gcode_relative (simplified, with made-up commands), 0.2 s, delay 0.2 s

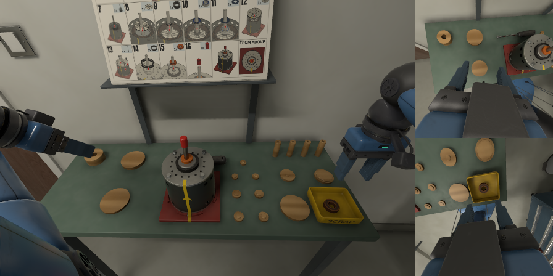R 395 -207 936, 0 0 -100, -10 -100 0, 50. L 453 445 1026, 53 -22 -82, -39 -92 0, 66. Base. Camera 105 140 1314, 77 -1 -64, -5 -100 -5

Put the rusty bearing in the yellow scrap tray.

G4 P0
